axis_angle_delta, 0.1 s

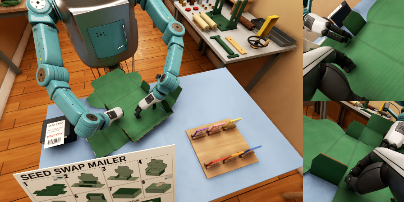R 520 -152 30, -35 -3 -94, -9 100 0, 0, tips 22 49 120, 20 55 126, 5 46 121. L 559 4 16, -4 -1 -100, -1 100 -1, 76, tips 15 0 124, 21 -91 126, 4 -90 124. Base. Camera 911 -161 667, -50 28 -82, 49 87 0

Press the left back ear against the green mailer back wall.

right position: 0.1 0.0 -0.1; thumb: -0.4 1.4 -0.7; index: -0.1 -1.8 -0.8; middle: 0.0 0.1 0.0
left position: 0.1 -0.1 -0.1; gripper: 7.3; thumb: 0.0 -0.4 0.1; index: 0.0 0.1 0.0; middle: 0.1 -0.1 0.1
base: 0.0 0.0 0.0
